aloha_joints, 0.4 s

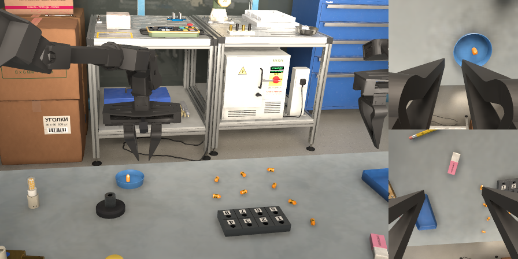R joints 52 4 89 0 89 53, 290 -177 1001, -2 -4 -100, 2 100 -4, 66. L joints 30 36 67 -1 72 28, 524 210 867, 8 -2 -100, 3 100 -2, 20. Camera -271 219 1260, 91 -13 -39, -12 -99 4
[0.518, 0.620, 1.176, -0.020, 1.265, 0.494, 0.30, 0.910, 0.078, 1.551, -0.008, 1.558, 0.929, 1.00]

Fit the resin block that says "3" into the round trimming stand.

[0.700, 0.620, 1.202, -0.107, 1.065, 0.564, 0.30, 0.910, 0.078, 1.551, -0.008, 1.558, 0.929, 1.00]
